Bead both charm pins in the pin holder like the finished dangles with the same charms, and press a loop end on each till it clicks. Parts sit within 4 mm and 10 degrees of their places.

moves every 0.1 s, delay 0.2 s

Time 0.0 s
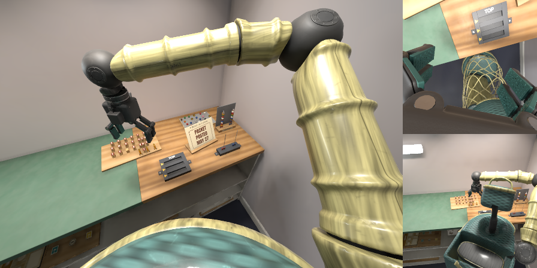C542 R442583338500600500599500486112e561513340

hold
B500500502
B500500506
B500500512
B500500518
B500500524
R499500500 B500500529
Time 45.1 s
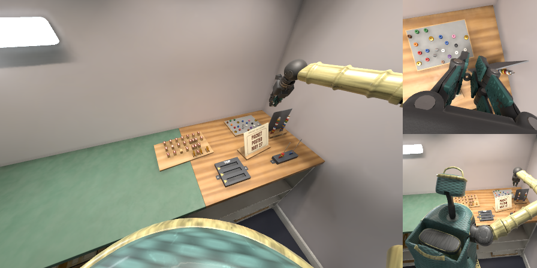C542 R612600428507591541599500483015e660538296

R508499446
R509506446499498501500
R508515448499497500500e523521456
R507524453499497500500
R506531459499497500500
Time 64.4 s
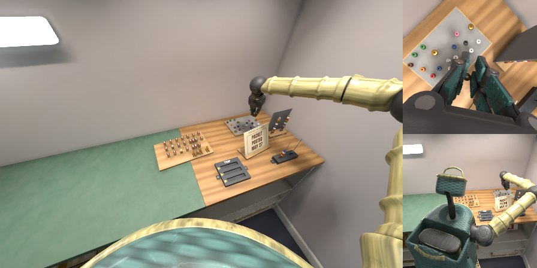C542 R591619435526591531575501434013e640539319

R523487454500485500500e543502451
R524493451499486500500e542509450
R524495451499486500500
R523497451499486500500
R523499451499486500500
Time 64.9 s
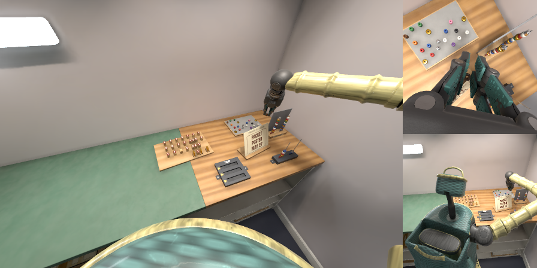C542 R601607414518591537589500455013e659536296

R523506451499486500500
R522513453499487500500
R519518459499488501500
R515519468500489501500
R511518475500492500500
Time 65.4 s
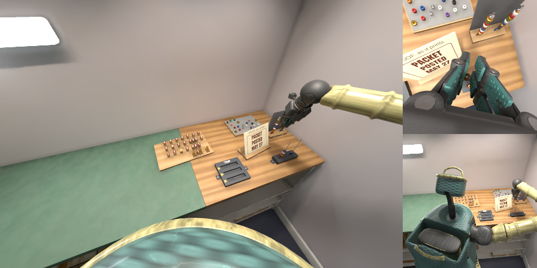C542 R614608388509591540598500479013e676545266

R507513483499495500500
R504507490499497500500
hold
hold
hold
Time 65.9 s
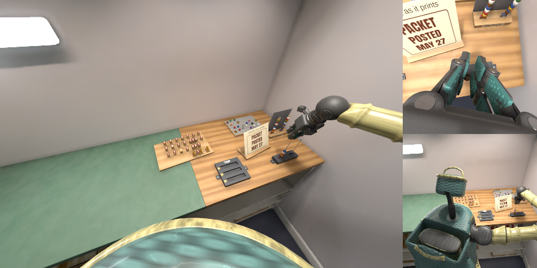C542 R620616376502591541600501493013e682553251

R499505498
R498510496
R499510497
R499508498
R499507499
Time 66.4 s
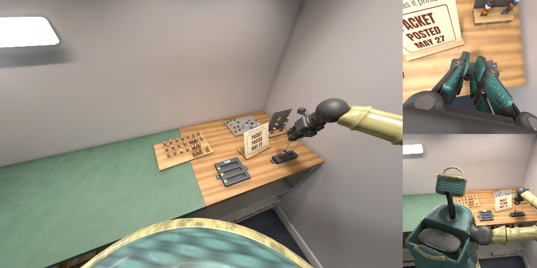C542 R620618375503591541600500493013e683554250

R499507500
R499513500e501507501
R499520500
R499525499
R499525500
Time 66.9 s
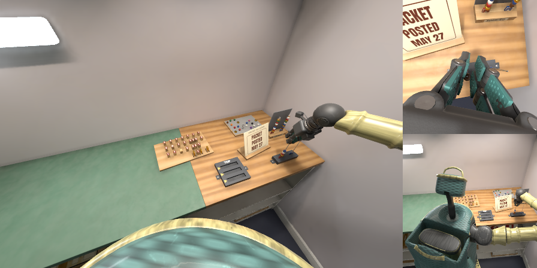C542 R620622374503591541600500493013e683556251

R499521499
R500515500
R499508499
hold
R499499500
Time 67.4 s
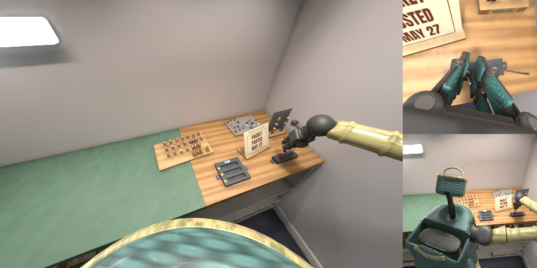C542 R620635374503591541600500493013e683558252

hold
R500499500500500500512
hold
hold
hold
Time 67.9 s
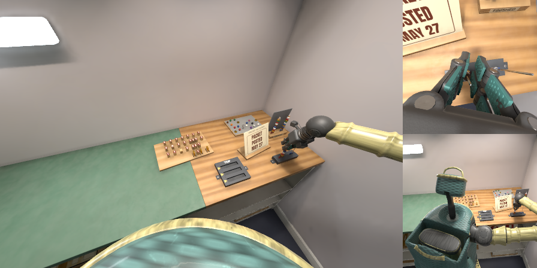C542 R620635374502591541600500493019e683559252

R499498500
R499489500
R499477500
R499464500
R499455502
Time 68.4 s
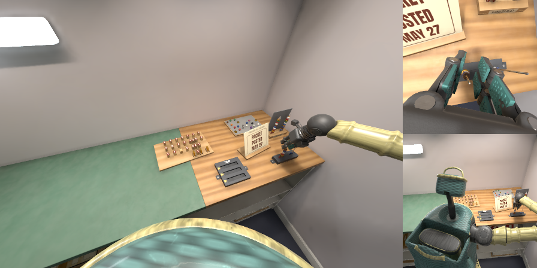C542 R619632374503591541600500493025e683558252

R498457511500503500500
R497463521500507500500e493483519
R496469534499510499500e488479533
R495471543499513499500e483476543
R495475549500515500500e478474548
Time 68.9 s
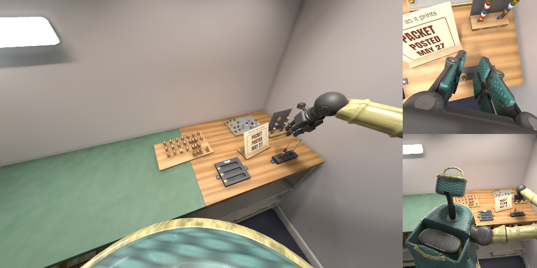C542 R619611380505591541599501486025e681551254

R494481551501515500500e475475548
R494489552501515499500e472480550
R494496554501515499500e470485551
R494501555501515499500e468490551
R495503554501514499500
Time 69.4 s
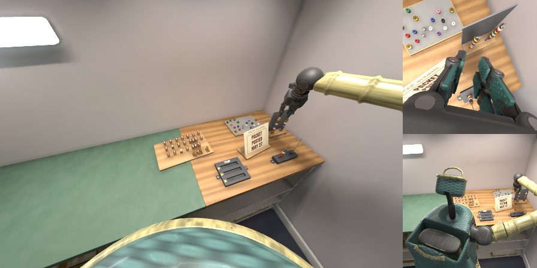C542 R617601407516592537592500460025e669539280

R494503554501514500500
R494503554501515500500
R494506554501515499500
R495511552501515499500
R496522543501513499500
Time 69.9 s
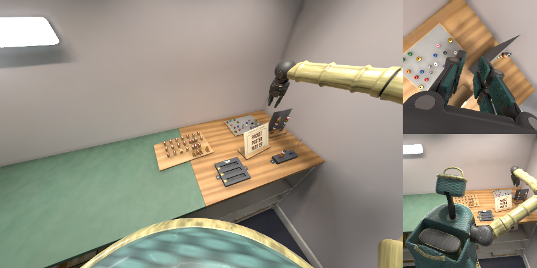C542 R614603437525592531577500437025e650535307

R498534531501509499500
R501545517501505499500
R503552505
R504555498e505527504
R503553495
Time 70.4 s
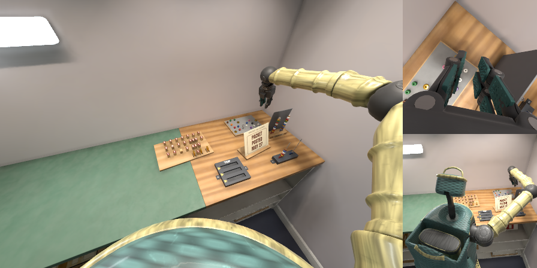C542 R613620454531592526565499424025e633543327

R502545495
R501537496
R501526497
R501517498
R500508499
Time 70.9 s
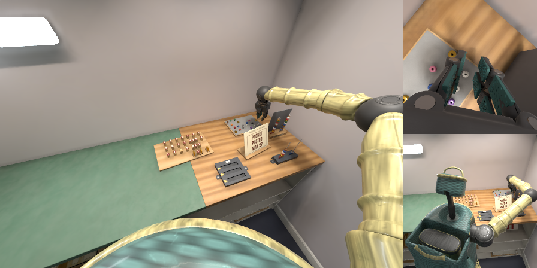C542 R614644452531591526565500424025e634555329

hold
hold
hold
R499509500
R498517500
R498519500
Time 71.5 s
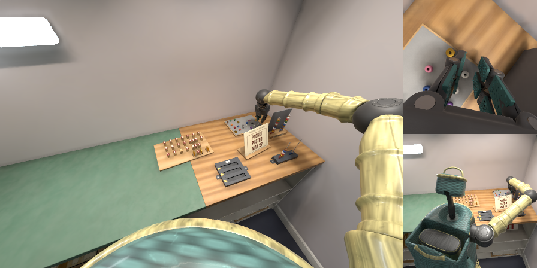C542 R614647452531591526565500424025e634557329

R499513500
R500505499
hold
hold
hold
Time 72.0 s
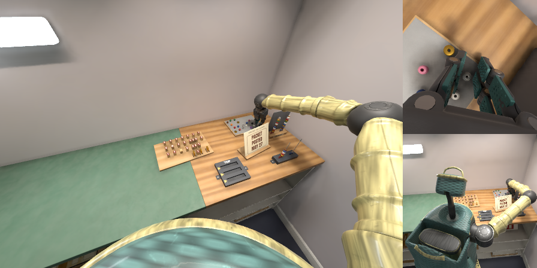C542 R614655452531591526565500424025e633560330

R499500500500500500488
hold
hold
hold
R500498500
R500489500
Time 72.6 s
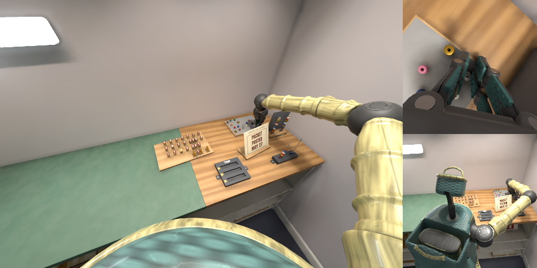C542 R613655452531591526565500424015e633560330

R500477500
R499463501
R498453503
R497447504
R497446504
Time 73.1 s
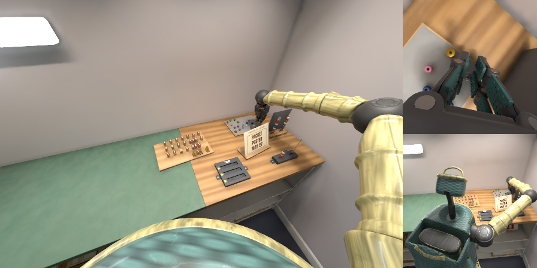C542 R613646452531591526565500424015e634556329

R497445503e499480495
R498446500
R500452491500498500500
R501458480500495500500
R502469466500490500500
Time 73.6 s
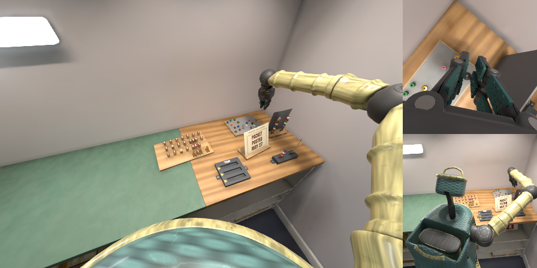C542 R612617453531591526565500424015e633544326

R504481456500486500500
R506491450499485500500
R506496448499485500500
R505498446499486501500
R505498446499486501500e537507451
